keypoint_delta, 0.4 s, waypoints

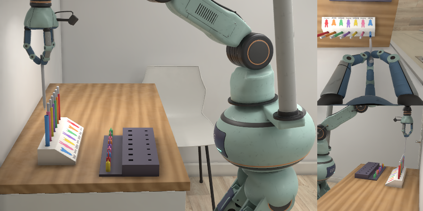R -328 245 1416, -1 100 0, -43 -1 -90, 3, tips 0 -7 146, 10 6 145, -8 5 146. Base. Camera 558, 0 26 97, 100 -2 0

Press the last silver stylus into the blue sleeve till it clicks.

R508508504495501492499500500t500509495i488493492m515494491
